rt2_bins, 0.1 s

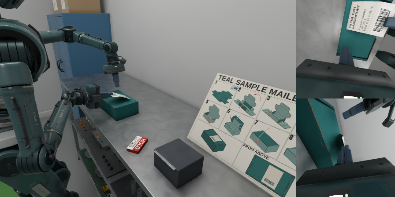R 405 -43 117, 97 14 -18, 17 3 98, 0. L 492 60 122, 1 -18 -98, -100 -5 -1, 0. Base. Camera 78 -884 474, 51 76 -40, 83 -56 -1

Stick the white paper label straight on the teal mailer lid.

0 127 130 122 128 128 128 255 129 119 125 128 128 128 255 128 128 128
